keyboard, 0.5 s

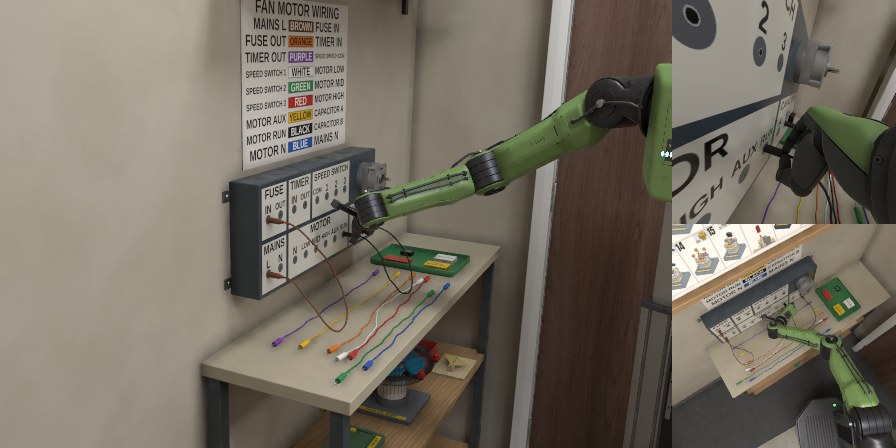R 59 496 1738, -28 84 46, 36 -35 86, 0, tips 16 37 106, 19 55 109, 7 44 63, -10 42 56. Base. Camera 647, 1 25 97, 100 -2 0

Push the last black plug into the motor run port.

> d4 f2 s1 i1 l1 ring 0 1 -1
